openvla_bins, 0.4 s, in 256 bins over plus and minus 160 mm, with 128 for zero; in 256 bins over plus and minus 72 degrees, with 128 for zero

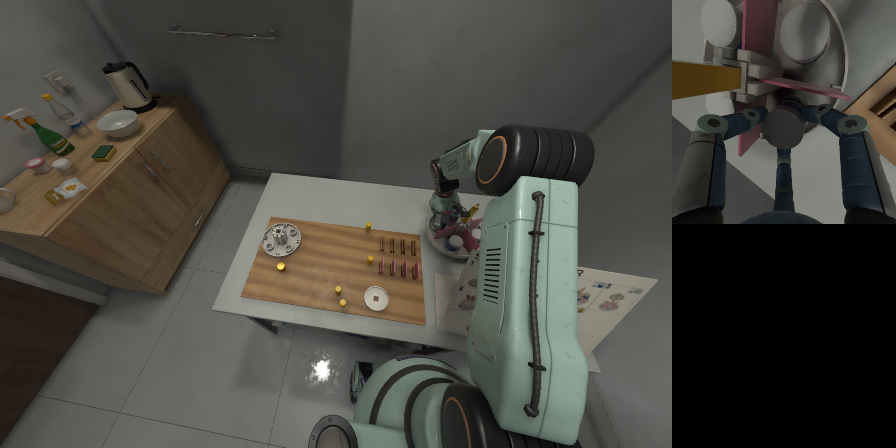R 404 -19 850, 31 58 75, -95 14 28, 43, tips 0 -29 146, 25 15 146, -25 15 147. Base. Camera 1559, 0 -56 -83

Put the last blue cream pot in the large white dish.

128 129 130 129 127 129 49 128 128 128 128 128 128 128 128 128 128 128 128
